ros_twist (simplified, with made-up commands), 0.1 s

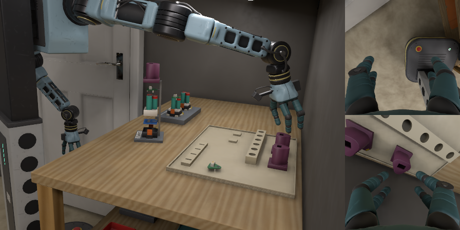R 485 -699 962, 28 -18 -94, 56 83 0, 54, tips 19 -35 131, 19 35 131, -19 35 131, -19 -35 131. L 182 248 588, 0 0 -100, 0 -100 0, 112, tips 19 66 131, 19 -66 131, -19 -66 131, -19 66 131. Base. Camera -372 -1151 1224, 63 73 -27, 77 -64 5

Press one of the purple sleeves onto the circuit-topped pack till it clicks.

right_twist: {linear: {x: 0.000, y: 0.000, z: 0.000}, angular: {x: 0.00, y: 0.00, z: 0.00}}
right_gripper: {position: 0.055}
right_thumb: {thumb_x: 0.000, thumb_y: 0.000, thumb_z: 0.000}
right_index: {index_x: 0.000, index_y: 0.000, index_z: 0.000}
right_middle: {middle_x: 0.000, middle_y: 0.000, middle_z: 0.000}
right_ring: {ring_x: 0.000, ring_y: 0.000, ring_z: 0.000}
left_twist: {linear: {x: 0.000, y: 0.000, z: 0.000}, angular: {x: 0.00, y: 0.00, z: 0.00}}
left_gripper: {position: 0.112}
left_thumb: {thumb_x: 0.000, thumb_y: 0.000, thumb_z: 0.000}
left_index: {index_x: 0.000, index_y: 0.000, index_z: 0.000}
left_middle: {middle_x: 0.000, middle_y: 0.000, middle_z: 0.000}
left_ring: {ring_x: 0.000, ring_y: 0.000, ring_z: 0.000}
cmd_vel: {linear: {x: 0.000, y: 0.000}, angular: {z: 0.00}}
